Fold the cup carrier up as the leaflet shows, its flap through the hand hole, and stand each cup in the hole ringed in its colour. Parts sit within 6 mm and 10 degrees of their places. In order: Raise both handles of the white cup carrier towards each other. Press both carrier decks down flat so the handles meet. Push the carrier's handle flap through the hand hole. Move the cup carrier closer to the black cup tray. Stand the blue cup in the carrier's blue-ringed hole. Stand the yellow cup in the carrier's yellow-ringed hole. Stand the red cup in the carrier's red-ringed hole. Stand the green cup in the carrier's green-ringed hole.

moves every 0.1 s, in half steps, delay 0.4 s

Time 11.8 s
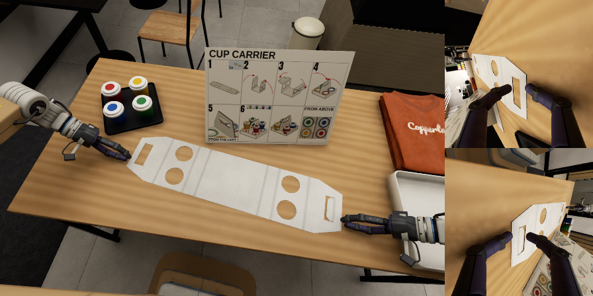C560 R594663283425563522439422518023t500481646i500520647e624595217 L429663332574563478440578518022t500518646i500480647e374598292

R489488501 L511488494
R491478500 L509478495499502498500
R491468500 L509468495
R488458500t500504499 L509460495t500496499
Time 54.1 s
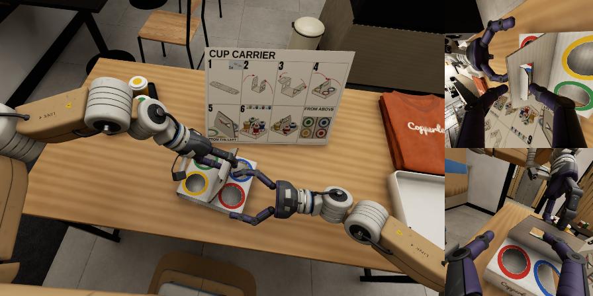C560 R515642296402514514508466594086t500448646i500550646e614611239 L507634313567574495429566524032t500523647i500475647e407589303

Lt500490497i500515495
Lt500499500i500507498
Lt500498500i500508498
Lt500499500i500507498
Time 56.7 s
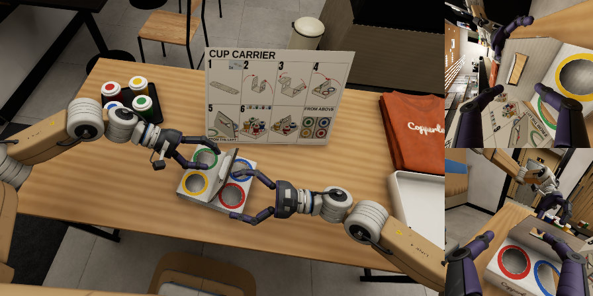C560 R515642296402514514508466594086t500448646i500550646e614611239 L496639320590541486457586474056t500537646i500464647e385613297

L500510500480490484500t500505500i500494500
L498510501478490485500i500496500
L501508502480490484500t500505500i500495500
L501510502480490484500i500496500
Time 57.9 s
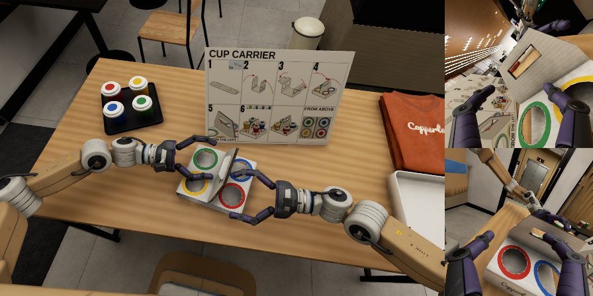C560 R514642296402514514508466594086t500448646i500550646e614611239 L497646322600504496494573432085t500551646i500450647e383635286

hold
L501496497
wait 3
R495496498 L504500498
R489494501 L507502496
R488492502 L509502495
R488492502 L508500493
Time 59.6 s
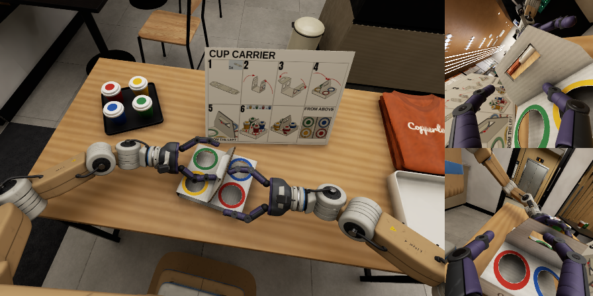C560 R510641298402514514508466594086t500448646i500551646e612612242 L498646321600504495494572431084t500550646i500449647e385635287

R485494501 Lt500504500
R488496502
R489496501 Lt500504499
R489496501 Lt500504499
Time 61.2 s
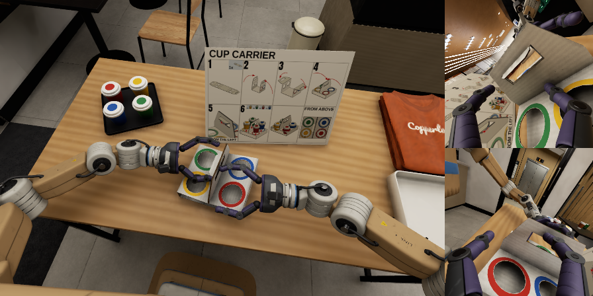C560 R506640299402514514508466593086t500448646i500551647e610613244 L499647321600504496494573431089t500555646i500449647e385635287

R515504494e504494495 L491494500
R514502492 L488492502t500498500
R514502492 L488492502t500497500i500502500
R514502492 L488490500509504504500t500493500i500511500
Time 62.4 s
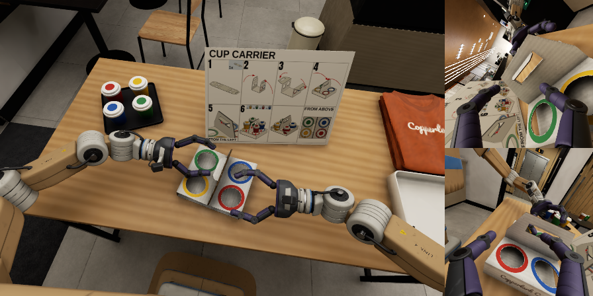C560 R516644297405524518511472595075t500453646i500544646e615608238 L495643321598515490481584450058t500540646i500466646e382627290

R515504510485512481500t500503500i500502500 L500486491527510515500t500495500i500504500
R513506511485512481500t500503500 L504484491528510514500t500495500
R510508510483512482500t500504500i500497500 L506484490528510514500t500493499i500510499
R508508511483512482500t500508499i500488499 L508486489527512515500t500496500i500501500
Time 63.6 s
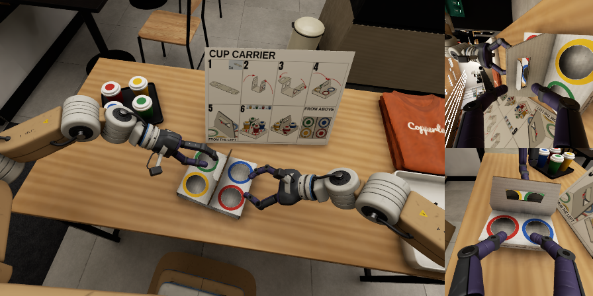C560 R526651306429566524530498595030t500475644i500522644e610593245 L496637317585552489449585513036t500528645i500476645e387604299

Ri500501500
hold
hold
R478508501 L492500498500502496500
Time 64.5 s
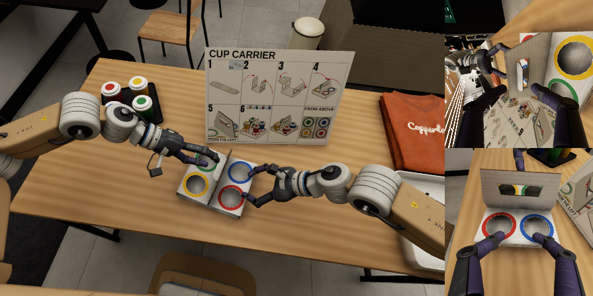C560 R522654307432570524533500594048t500467646i500532647e607593250 L495637316584554489449584518041t500529646i500471646e387603298

R474524507 L519500489
R478520505 L518500490
R481516503 L514500492
R486512503 L511498494
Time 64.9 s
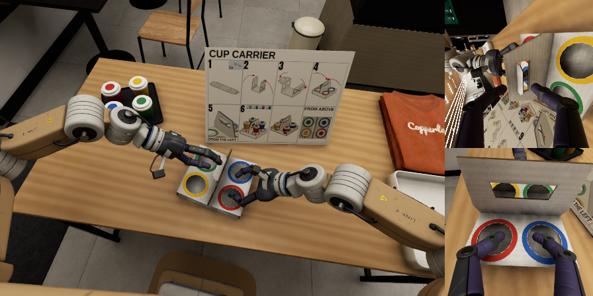C560 R514661310432570524534500594048t500467646i500532647e601597255 L499638315584553488449584518041t500529646i500471646e389604300

R492508502 L507498496
R499510498
R501512497 L501500497
R501514497
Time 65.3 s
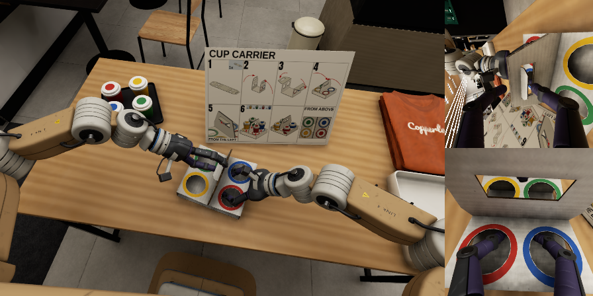C560 R510665311432570524534500594047t500467646i500531646e598600258 L502638314584553488449584518041t500529646i500471646e392605300

R500516496i500502501 L501498497t500494499i500510498
Rt500501501 Lt500496500i500504500
L502496499t500499500i500501500
L504494498t500492498i500510497
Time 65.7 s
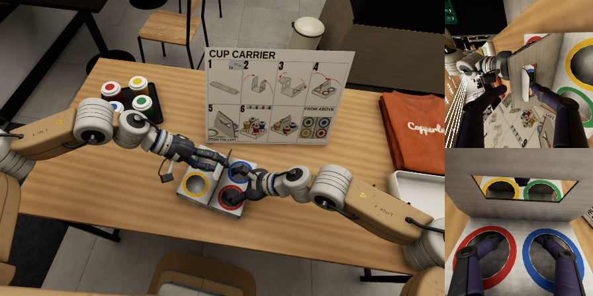C560 R510665311432569524534500594047t500467646i500531646e598601258 L503638313584553488449584518041t500529646i500471646e392605300

Ri500502501 L504492498t500482494i500525490
L501492497t500478492i500530487
L501494497t500474487i500537479
Rt500500501 L501494497i500533481
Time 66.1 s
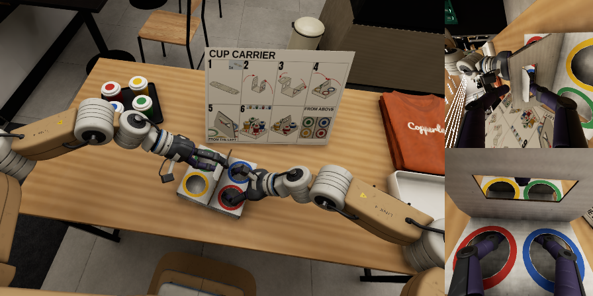C560 R510665311431569524533500594047t500468646i500531646e598601258 L503638313584553488449584518032t500526645i500477645e393605301

L503494496t500474487i500536479
Ri500503501 L503494496t500476489
Lt500478490
Lt500481492i500533480
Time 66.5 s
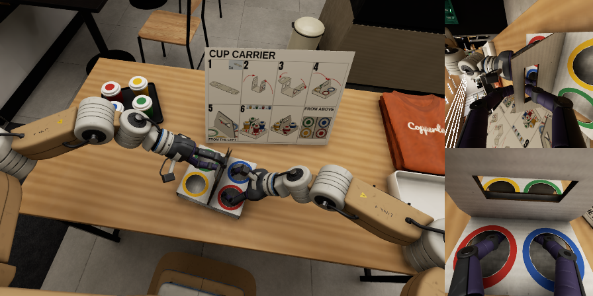C560 R510665311431569524533500594047t500468646i500531646e598601258 L504637313584553488449584518009t500514641i500488642e393604301

Lt500485494i500529484
Lt500488495i500524487
Ri500503502 Lt500491497i500520490
Rt500499501 Lt500493498i500517492
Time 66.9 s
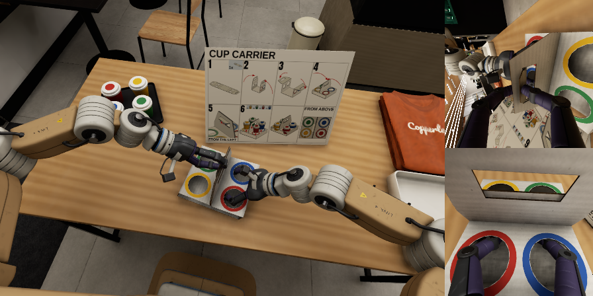C560 R510665311431569524533500594047t500468646i500532646e598601258 L504637313583554488449584519007t500512642i500488643e394604301

Lt500495499i500515494
Lt500496499i500513494
Ri500504501 Lt500497500i500511495
Lt500499500i500508496
Lt500500501i500506497
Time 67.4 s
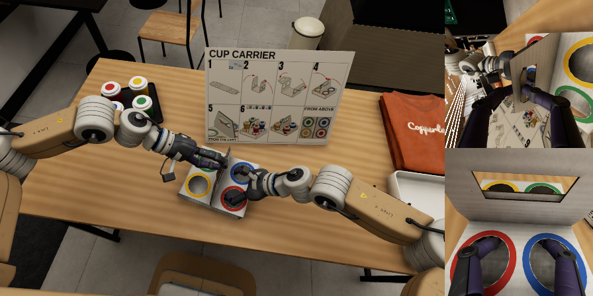C560 R510665311431569524533500594047t500468646i500531647e598601258 L504637313583554488449584519009t500513643i500487644e394604301

Lt500501501i500505498
Rt500499500i500505501 Lt500501501
Lt500498500i500508498
L497498499499500498500i500506498
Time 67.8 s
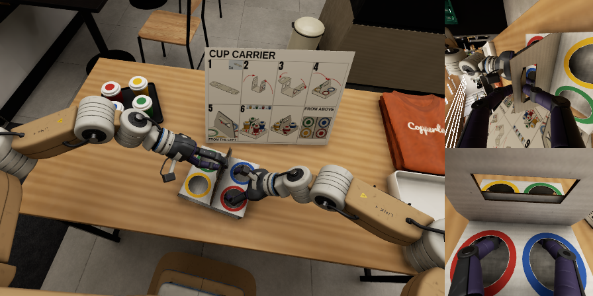C560 R510665311431569524533500594047t500468646i500531647e598601258 L504637313584554488449584518012t500514644i500486645e394604301

L496496500t500498500i500505499
L496496500501500497500t500499500i500503499
L494496501501500497500t500500501i500502500
L494496501498500496500t500501501i500501500
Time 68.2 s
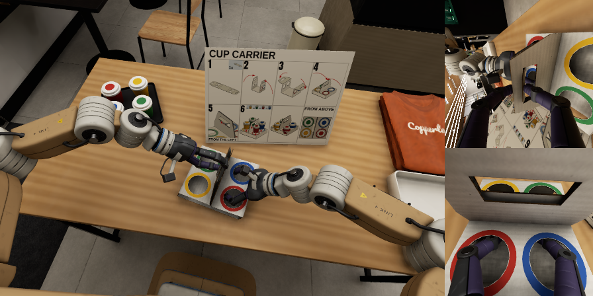C560 R510665311431569525533500594047t500467646i500531646e598601258 L504637313584553488449584518013t500516645i500486645e393604301

L493496499i500501500
Ri500506502 L493496499499500498500
hold
Li500501500
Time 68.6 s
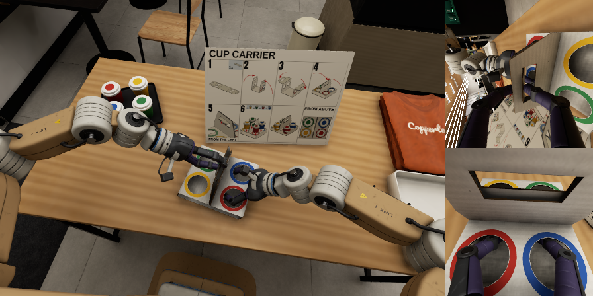C560 R510665311432569525534500594047t500468646i500531646e598601258 L503636313585551488451585518014t500516646i500486646e392605300

Rt500499501 Li500500501
Ri500506501
hold
Li500501499
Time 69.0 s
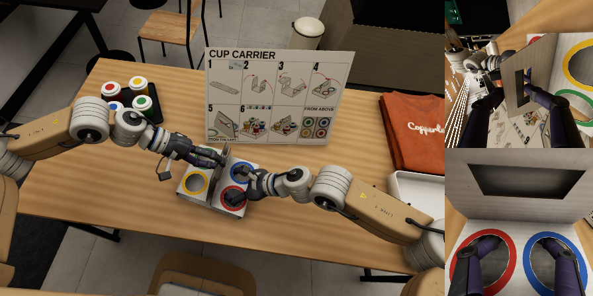C560 R510665311432569525534500594047t500467646i500531647e598601258 L502636314585551488452586517015t500516646i500485646e391605300

Ri500507501
hold
hold
hold
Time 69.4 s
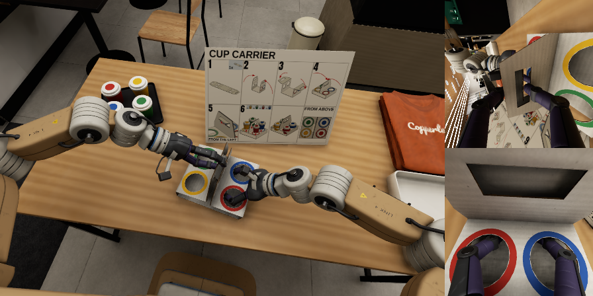C560 R510665311431569524533500594047t500468646i500532646e598601258 L502636314585551488452586517016t500516646i500484647e391605300

hold
Rt500498501 L500500500
hold
hold
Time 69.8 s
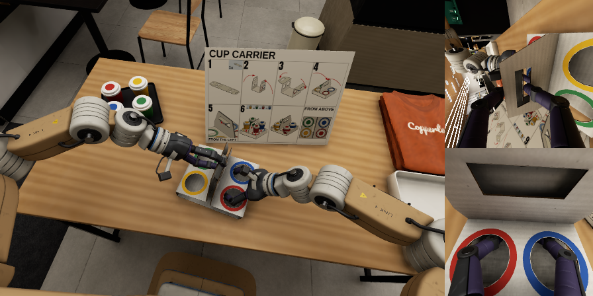C560 R510665311431569524533500594047t500468646i500532646e598601258 L502636314585551488452586517016t500516646i500483646e391605300

Ri500507502 L497496499
L497494499
L499494498
L502494499
Rt500497501 L500492500
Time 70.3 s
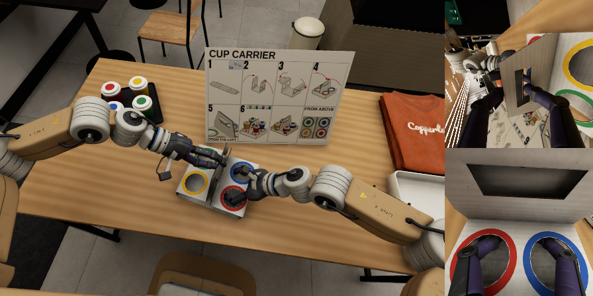C560 R510665311431569524533500594047t500468646i500532646e598601258 L502636314585551487452586517017t500516646i500483646e391605300

L499492498
hold
hold
hold
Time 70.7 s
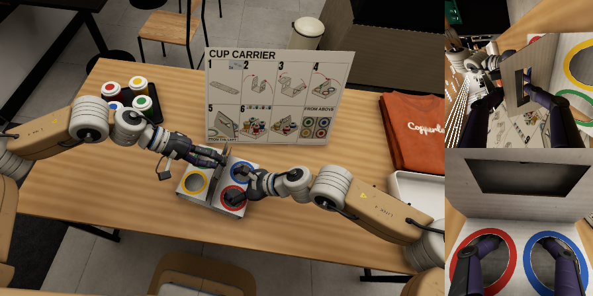C560 R510665311431569524533500594047t500468646i500532647e598601258 L502635314585551487451586517017t500517646i500483646e391604300

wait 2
L499500498500500496500i500501500
L497502499497500490500i500501500
L497504499497500490500t500502500i500498500
Ri500508502 L500504500497500490500t500504500i500497500
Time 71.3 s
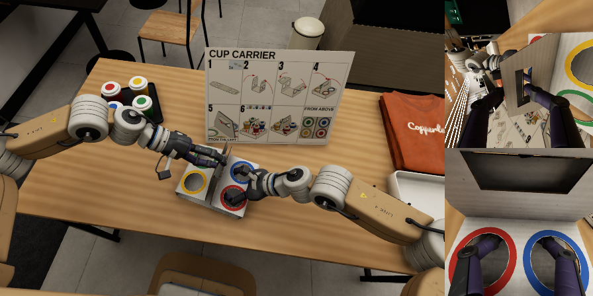C560 R510665311431569524533500594047t500468646i500532647e598601258 L502634314585551488451586517017t500517646i500483646e391604300

hold
hold
hold
Li500500499
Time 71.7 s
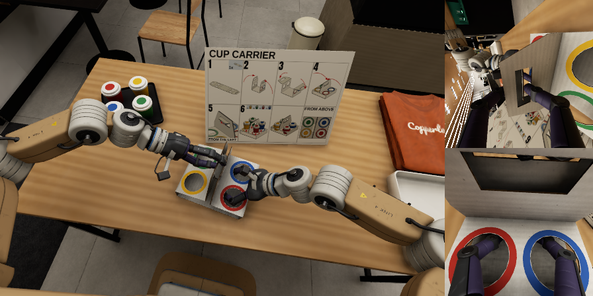C560 R510665311432569524533500594047t500468646i500532647e598601258 L502635314588545486457589516020t500518646i500481647e389608299

Rt500497500i500509501
Li500501499
Lt500502501
Rt500497501
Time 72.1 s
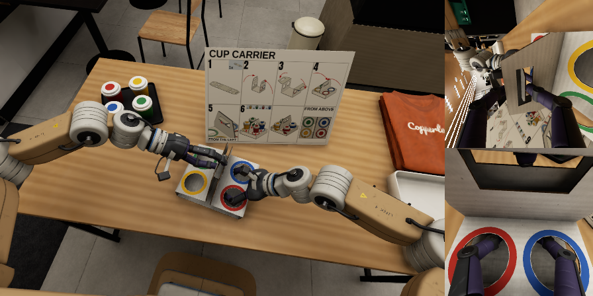C560 R510665311432569525534500594047t500468646i500531647e598601258 L502635314589544486458589515024t500520646i500479647e389608299

hold
Lt500501500
Li500502500
R501512497i500509502
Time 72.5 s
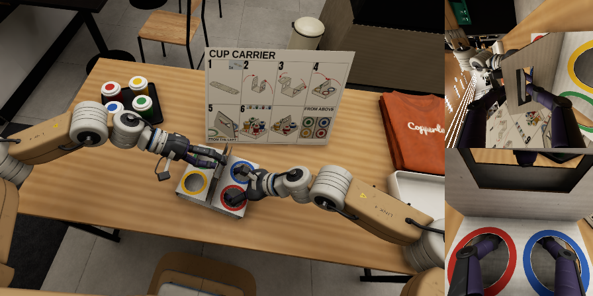C560 R510665311432569525534500594047t500467646i500532646e598601258 L502635314589544486458589515025t500520646i500479646e389608299

R501508497
R501502497 Li500502500
R503496496 L499498498
R511488494i500508501e504486498
R522474490t500501500e516480487
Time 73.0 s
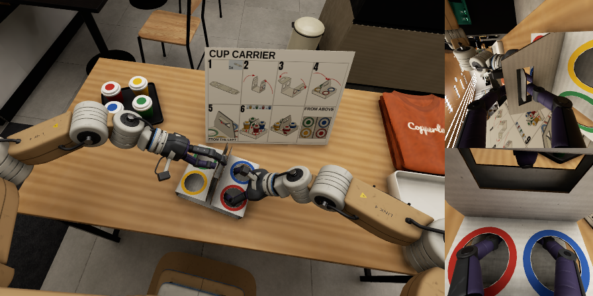C560 R510665311432569524533500594048t500468646i500532646e598601258 L502635314589544486458589515025t500521646i500479646e389608299

R533462484t500502499i500497499e526478477 Li500502500
R541458482i500493499e529474470
R542456481t500502500i500493499
R541456482t500501500i500495499
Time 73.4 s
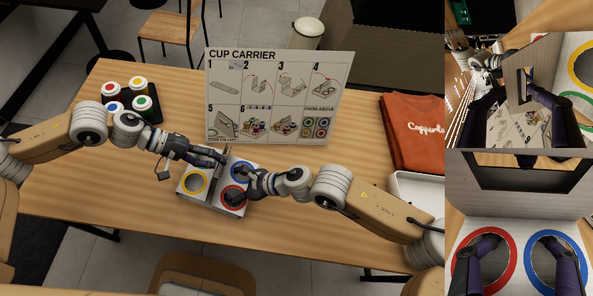C560 R512664311433570524534500594058t500465647i500539648e600598257 L502635314589544486458589515025t500521646i500479646e389608299

R531464485505498502500t500498500i500500499 Lt500499500
R512476489521496505500i500501500
R495482491533494507500t500495500i500504500
R491484491537494509500
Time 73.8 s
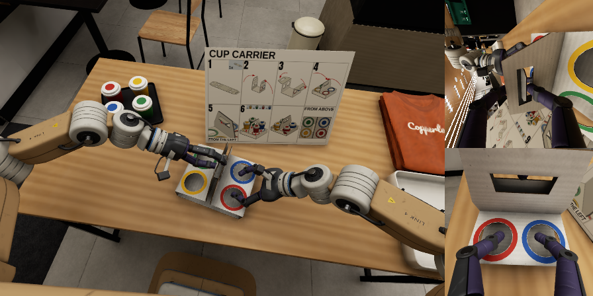C560 R520655308432570525534500594050t500467646i500534647e606593250 L502635314589544487458589515025t500521646i500479647e389608299

R491486491537494509500t500495500i500505500
R491488491539494508500i500504500 Li500503499
R489488492539494508500t500495500i500506500
R487488493539494508500e510528481
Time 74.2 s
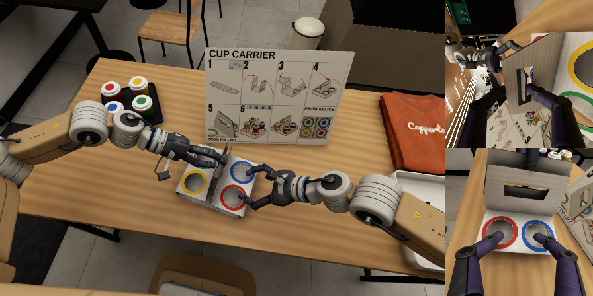C560 R522650306429562534531485594055t500464646i500535647e612596243 L502635314589544486458589515025t500520646i500479647e389608299

R485490494539494508500t500495500i500506500e506530485
R484492495537494509500e504540486
R482494496537494509500t500495500i500505500
R480492497539494508500i500504500
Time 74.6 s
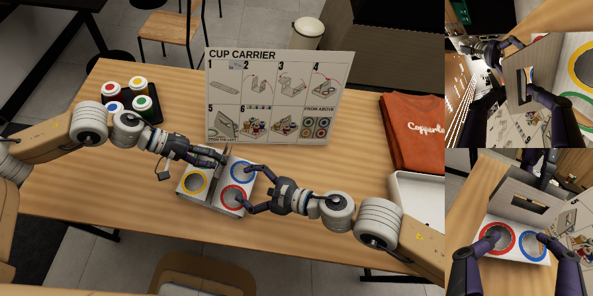C560 R520647305424546546529461587065t500459646i500540647e616602237 L502635314589544486458589515024t500520646i500480646e389608299

R480494497539494508500t500495500i500505500 Lt500500499i500502499
R480494497536494508500
R478498498533496507500t500497500i500503500
R474500503525498504500t500498500i500502500
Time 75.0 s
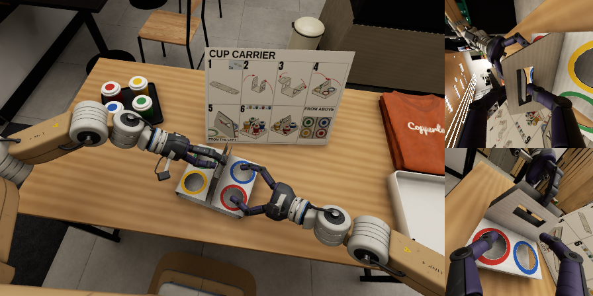C560 R516646304420528553528440575075t500454646i500546647e616611235 L502635314589544486458589515024t500520646i500480646e389608299

R475502505515500503500 Lt500501500i500501500
R488500502508500502500 Lt500497499i500506498
R497498499 Lt500492498i500512496
R499498498500500500500 Lt500489496i500517494
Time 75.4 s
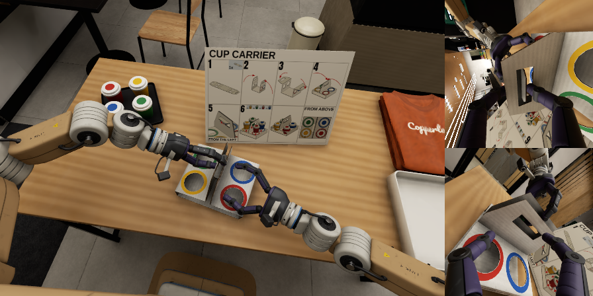C560 R512645305417510555529424558084t500449646i500550647e613619236 L502635314589544486458589515024t500520645i500480646e389608299

Lt500492498i500513496
Lt500496500i500506499
Lt500500501i500500501
Lt500501501i500499502
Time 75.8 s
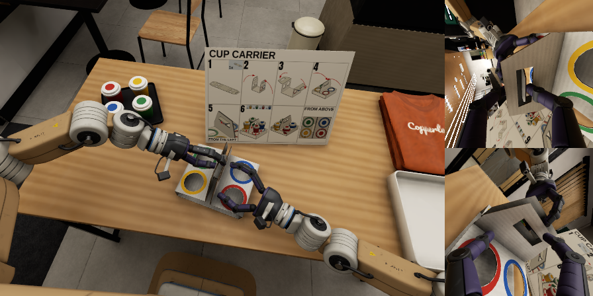C560 R510645305417506555530421554085t500449646i500550647e612621237 L502635314589544486458589515015t500516644i500485644e389608299

Lt500501501i500499501
Lt500501501
Lt500501501i500501500
Li500501500
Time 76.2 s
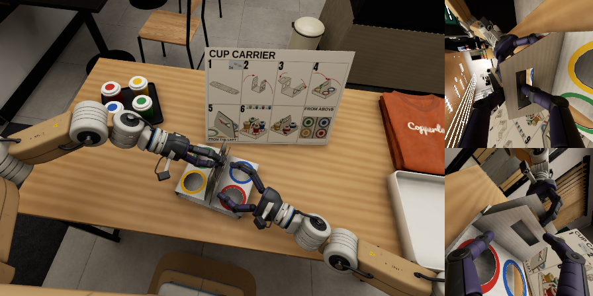C560 R510645306417506555530422554085t500449646i500550647e612621237 L502635314589544486458589515007t500513644i500489644e389608299

hold
Lt500501501i500501500
hold
R496498497 Li500501500
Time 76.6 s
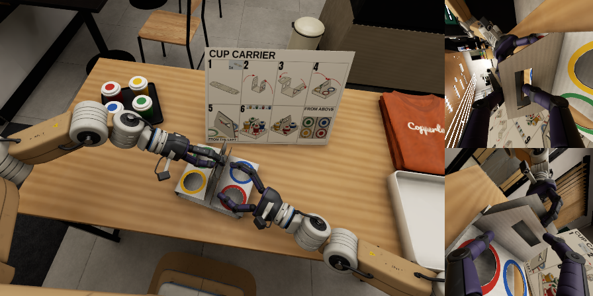C560 R510645306417506555530422554085t500449646i500550647e612621237 L502635314589544486458589515011t500514645i500486646e389608299

R493500499502500499500 Lt500501500i500501500
R489502501504500500500 Li500500499
R489502504
R490502503502500499500 L497498499499500498500
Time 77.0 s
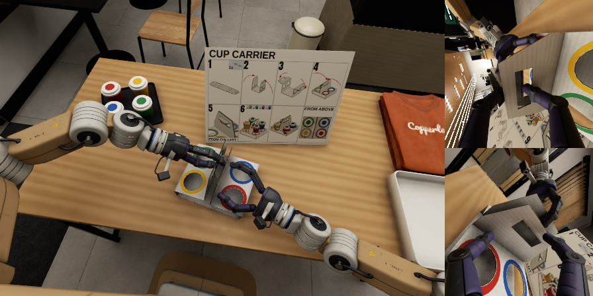C560 R510645306417506555530422554085t500449646i500550647e612621237 L502635314589544486458589515013t500514646i500485646e389608299

R493502504503500496500 L495498498497500495500
R493500504 L493498499498500492500i500500501
R495500503501498497500 L493496499498500492500
R495500503501498497500 L491498500497500495500
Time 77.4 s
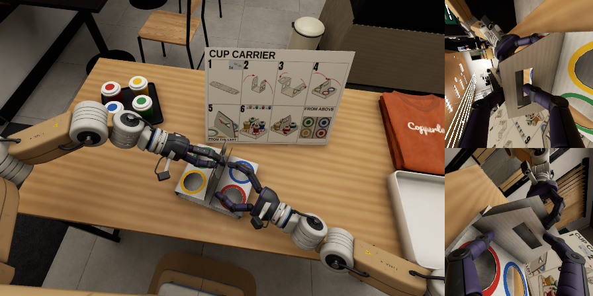C560 R507645306417506555530421553085t500449646i500550647e610622239 L502635314589544486458589515013t500515646i500485646e389609299

R494500501503498496500 L491498500499500494500
R496498500503498496500 L491498500498500492500
R496498502501498497500t500499500 L493496499498500492500
R495498503501498497500 L494496501496500493500
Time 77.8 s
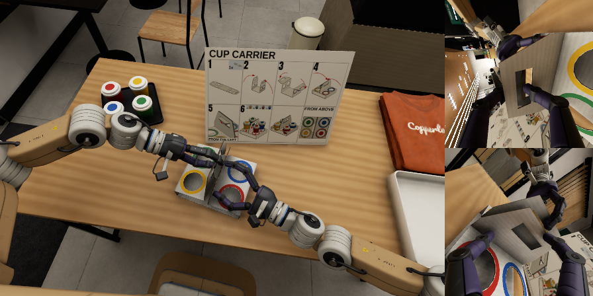C560 R506646307416507554528420554085t500449646i500551647e610622240 L501635314591539486462592513014t500515646i500485646e387611298

R494498501501498497500 L494498501496500493500
R496498500501498497500 L493500499499500494500
R497498499
hold
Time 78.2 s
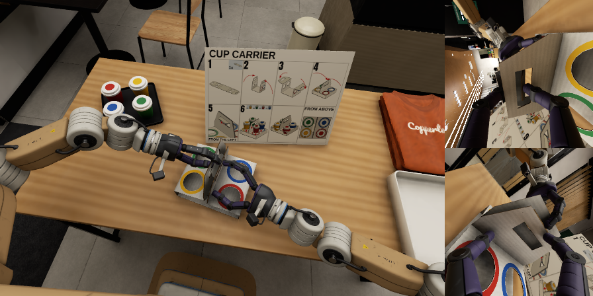C560 R505646307416509553525420554086t500449646i500551647e609621241 L499635315593534485467594512014t500515646i500485647e385613296

hold
hold
hold
hold
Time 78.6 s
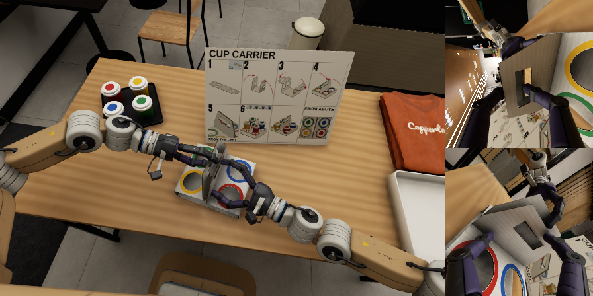C560 R504646308415511552523419554086t500448646i500551647e609620242 L498635315594531485470595511014t500515646i500485647e384614295

L501496497
L503496496
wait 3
Lt500501500i500499500
Lt500504500i500497500
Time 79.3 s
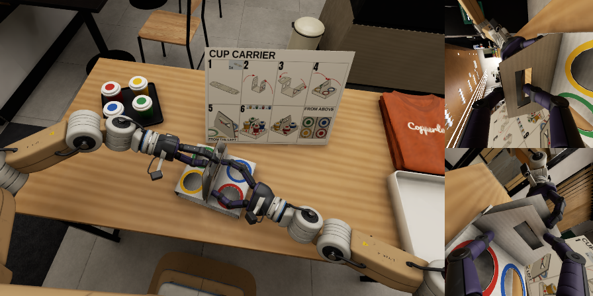C560 R504646308415511552523419554086t500448646i500551647e609620242 L498635315594531485470595511014t500515646i500485647e384614295

Lt500506500i500494500
Lt500507501i500494500
Lt500506501
hold
Lt500503500
hold
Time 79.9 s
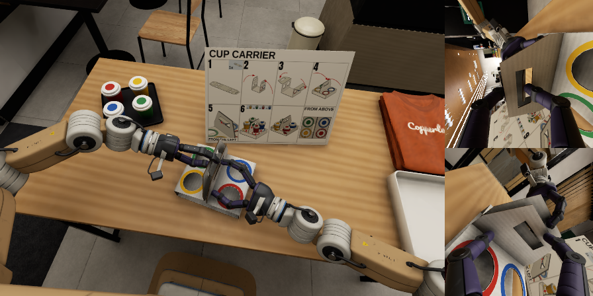C560 R504646308415511552523419554086t500448646i500551647e609620242 L498635315594531485470595511021t500519645i500481647e384614295

Lt500502500
hold
hold
Rt500500499
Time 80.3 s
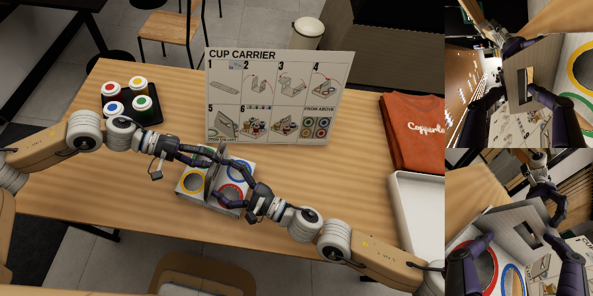C560 R504646308415511552523419554086t500448646i500551647e609620242 L498635315594531485470595511028t500523646i500478647e384614295

hold
hold
Rt500499500 Lt500500501
Lt500502501i500498500
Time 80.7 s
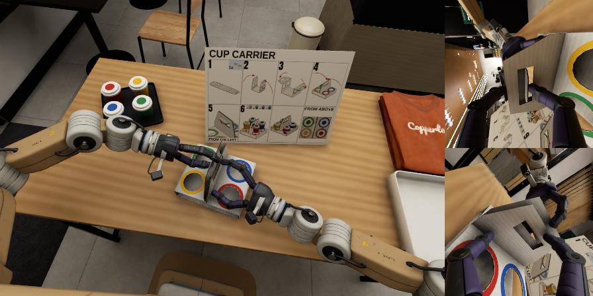C560 R504646308415511552523419554086t500448646i500551647e609620242 L498635315594531485470595511029t500524646i500478647e384614295

R503498496 L499496498
R504498495t500499500 L501492497
L501492497
L501492497t500501500
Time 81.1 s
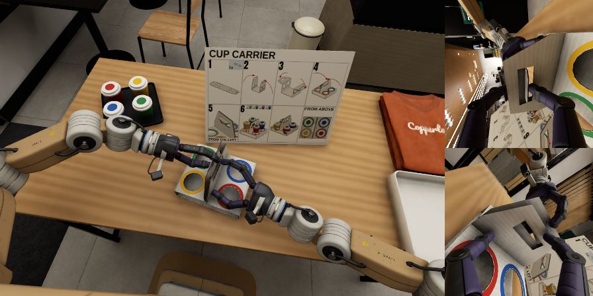C560 R504646308415511552523419554086t500449646i500551647e609620242 L498635315594531485470595511030t500524646i500477647e384614295

hold
Rt500499500
Lt500500499
Lt500499500
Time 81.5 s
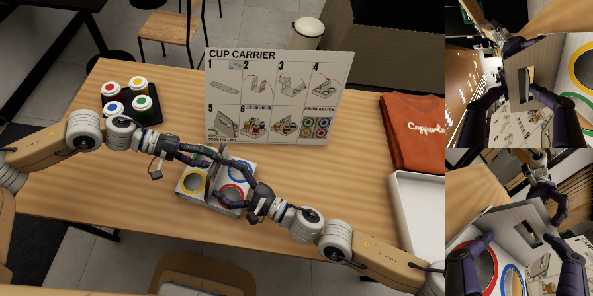C560 R505646308415511552523419554086t500449646i500551647e609620242 L498634315594531485470595511033t500525647i500476647e384614296

Lt500499500
hold
Lt500498499
Li500502499
